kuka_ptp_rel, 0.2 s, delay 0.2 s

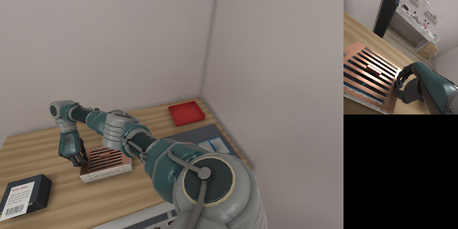R joints 63 23 -46 29 78 -107 -128, 589 -240 84, -1 0 -100, -64 77 0, 23, tips 16 28 124, 24 66 125, 6 66 126, -10 43 56, -22 42 51. Torso joints 748. Base. Head -64 44. Camera 90 -77 693, 31 -65 -69, -90 -43 0

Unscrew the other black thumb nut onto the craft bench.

PTP_REL {A1 -8.90, A2 6.11, A3 4.90, A4 15.10, A5 1.51, A6 12.30, A7 23.78}
GRIP(34.7)
SET_thumb({thumb_x -1.1, thumb_y -0.9, thumb_z 0.0})
SET_index({index_x -0.4, index_y 3.3, index_z 0.2})
SET_middle({middle_x 0.0, middle_y 2.1, middle_z 0.0})
SET_ring({ring_x 0.1, ring_y -2.3, ring_z 6.2})
SET_little({little_x 0.6, little_y -2.0, little_z 5.0})
